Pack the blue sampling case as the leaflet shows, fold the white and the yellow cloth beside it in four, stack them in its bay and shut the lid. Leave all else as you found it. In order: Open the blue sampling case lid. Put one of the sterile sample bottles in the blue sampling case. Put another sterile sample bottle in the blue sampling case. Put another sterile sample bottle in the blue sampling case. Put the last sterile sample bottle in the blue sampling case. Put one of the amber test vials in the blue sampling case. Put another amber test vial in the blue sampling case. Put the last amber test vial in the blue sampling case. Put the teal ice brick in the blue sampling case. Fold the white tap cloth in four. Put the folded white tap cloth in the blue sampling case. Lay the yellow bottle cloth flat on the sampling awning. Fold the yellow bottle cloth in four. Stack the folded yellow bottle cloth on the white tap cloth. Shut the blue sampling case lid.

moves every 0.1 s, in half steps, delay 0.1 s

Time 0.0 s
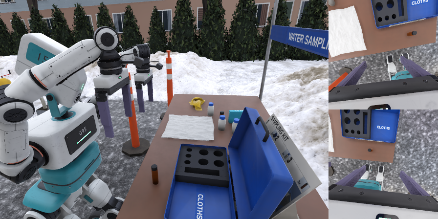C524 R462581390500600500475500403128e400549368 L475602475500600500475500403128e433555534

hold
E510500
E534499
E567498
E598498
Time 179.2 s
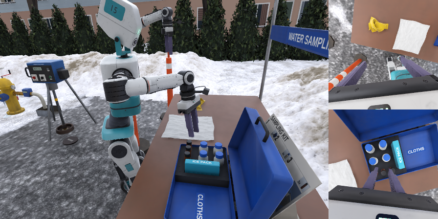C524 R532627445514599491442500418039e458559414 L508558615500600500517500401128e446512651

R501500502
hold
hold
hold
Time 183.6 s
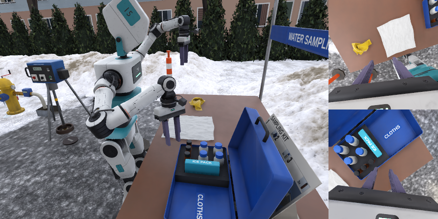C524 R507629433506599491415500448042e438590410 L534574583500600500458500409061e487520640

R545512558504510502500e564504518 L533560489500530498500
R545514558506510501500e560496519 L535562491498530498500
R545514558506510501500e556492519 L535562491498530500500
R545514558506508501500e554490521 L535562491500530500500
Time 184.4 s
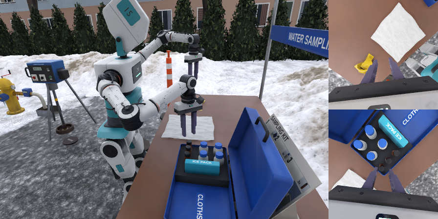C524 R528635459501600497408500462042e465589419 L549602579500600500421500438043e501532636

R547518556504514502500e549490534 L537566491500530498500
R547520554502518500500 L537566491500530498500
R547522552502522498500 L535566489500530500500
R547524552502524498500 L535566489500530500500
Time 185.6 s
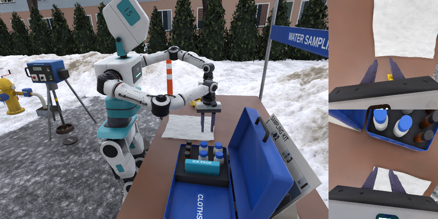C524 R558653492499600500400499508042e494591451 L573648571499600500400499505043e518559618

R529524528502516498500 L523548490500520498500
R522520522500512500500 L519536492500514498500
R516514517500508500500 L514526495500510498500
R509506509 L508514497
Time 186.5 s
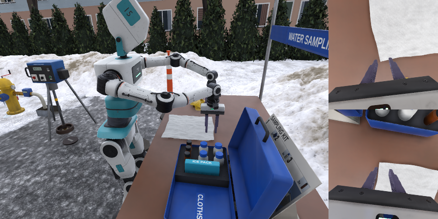C524 R565659499500600500402500520042e498592463 L579659568500600500402500520043e521570610

R498510498 L498508500
R496518496 L494518503
R496524496 L494524503
R496528498 L494528503
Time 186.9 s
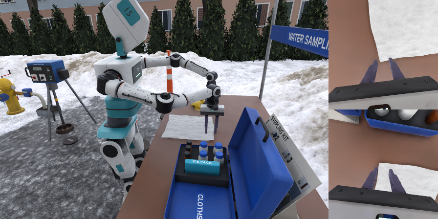C524 R564661499500600500402500520042e498593463 L578661568500600500402500520043e521571611

R496530496 L492530503e500508502
R496530496 L492528503e500506500
R496526498500500498500 L494524501
R496520498 L494522501
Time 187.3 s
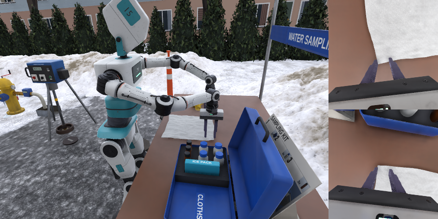C524 R563667498500600500402500520042e497596463 L577667569500600500402500520043e521573611

R498510498
hold
R500500500 L500500500
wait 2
R500502500 L500502500
R500504500 L500504500
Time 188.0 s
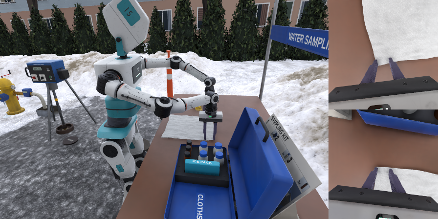C524 R563670498501600500402501520042e496598462 L576670569500600500402500520043e521575611

R500504500 L500504500
hold
R500502500 L500502500
R500504500 L500504500
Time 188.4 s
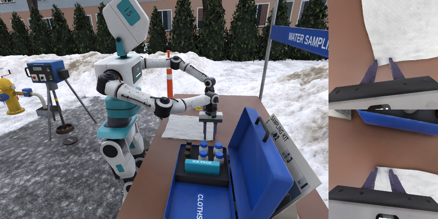C524 R563671497501600500402500520042e496598462 L576670569500600500402500520043e521575611

hold
R500504500 L500502500
L500504500
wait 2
R500506500 L500504500
hold
L500506500
hold
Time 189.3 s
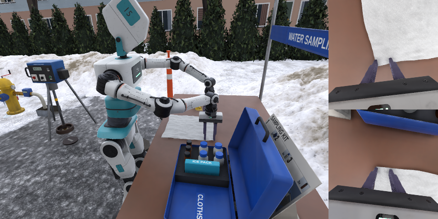C524 R563671498501600500402500520042e496598462 L576671569500600500402500520043e521575611

hold
L500508500
hold
hold
R500508500500500500494 L500506500500502500494
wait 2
R500506500500500500494 L500508500
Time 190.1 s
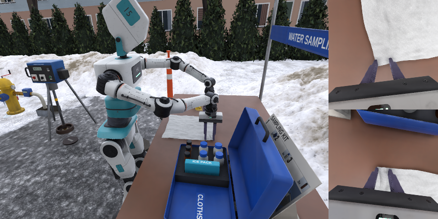C524 R563671498500600500402500520036e496598462 L576671569500600500402500520043e521575611

hold
R502506500500500500494 L500508500500500500494
L500506500
R500508500500500500494 L500506500500500500494
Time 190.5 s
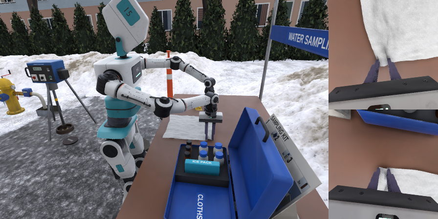C524 R563671498500600500402500520024e496598462 L576671569500600500402500520031e521576611

L500508500
R500506500500500500494 L500508500500500502494
hold
R500508500500500500496 L500506500500500500494
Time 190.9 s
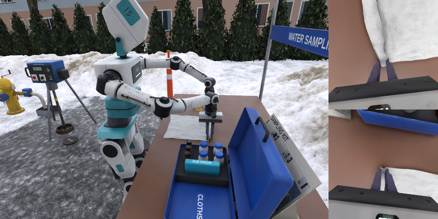C524 R563671498500600500402500520012e496598462 L576671569500600500402500520019e521576611

hold
R500506498500500500497 L500508502500500500496
hold
R500508500498500500497 L500508502500500500497
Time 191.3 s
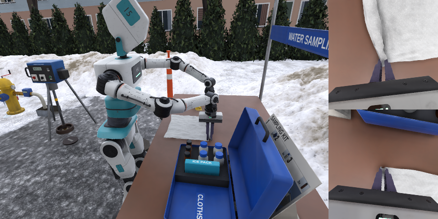C524 R563671498501600500402501520009e496598462 L576671569500600500402500520010e521576611

R500508500498500500504
L500506502
hold
L500508502500500502497
R500506498 L500508502500500502504
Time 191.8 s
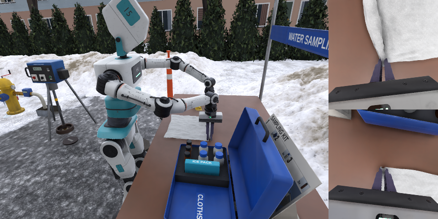C524 R563671498501600499402501520009e496598463 L576671569500600500402500520009e520576611

hold
hold
L498506502
R500508500
L500508502
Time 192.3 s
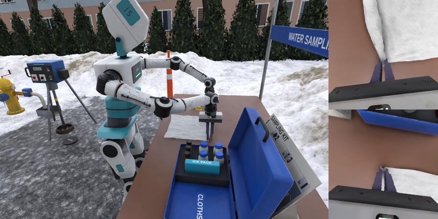C524 R563671498501600500402501520009e496598462 L576671569500600499402500520009e520576611

hold
hold
R500506498
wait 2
R498500500500500502500 L496502502
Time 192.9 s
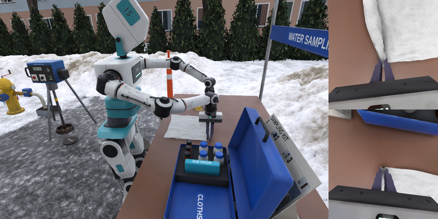C524 R563671498501600500402501520009e496598462 L576671569500600499402500520009e520576611

R494494501 L494494503
R492484501 L490484503502500500500
R488476501 L486476505
R482470504 L482472506
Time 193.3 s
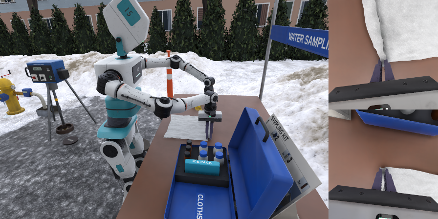C524 R561668498500600500402500520009e496598461 L574669569500600500402500520009e520574613

R478468506502500502500 L480468506
R474466504 L476466506
R472466505 L472464507500500500500
R470466505 L468464507e491464529
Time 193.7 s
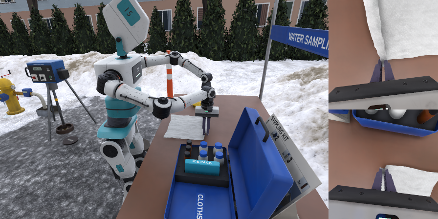C524 R556661499500600500402500520009e495596456 L570661570500600500402500520009e519568619

R468468507 L467468507e490466525
R467470507 L465470507
R465472507 L465472509
R463474507 L463474509
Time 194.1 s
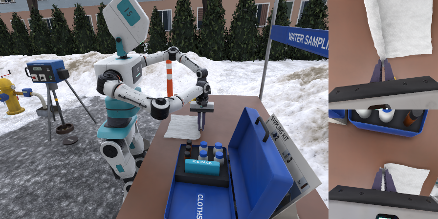C524 R549654500500600500402500520009e493595451 L562654572501600500402501520009e517561625

R461476508 L461476510
R461478508 L461478510
R461480508 L459482510e486478523
R459488510 L457486510
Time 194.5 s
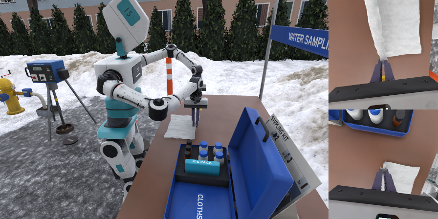C524 R540649502500600501402500520009e491594447 L553649574501600500402501520009e514556632

R455494510e490496483 L457492510
R455502508e492490483 L457502510
R457508508e491496485 L457510510
R457516508 L457516510
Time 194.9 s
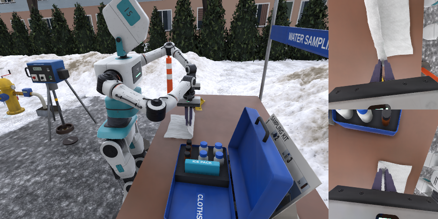C524 R531648504500600500402500520009e489593443 L544648576501600500402501520009e511553637

R459520510 L459520510
R461522510 L459522510
R463524507 L461524510
R463526507 L463526509
